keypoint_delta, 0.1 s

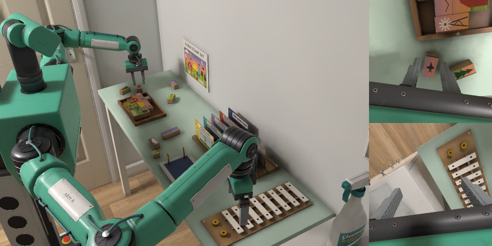R 97 784 737, 0 100 0, -15 0 99, 110. L -294 940 1764, 1 100 1, -99 1 -17, 36. Base. Camera 1004, -3 57 82, 100 6 0

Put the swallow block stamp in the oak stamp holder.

R500500500 L495507510500501502500500499 B500500500
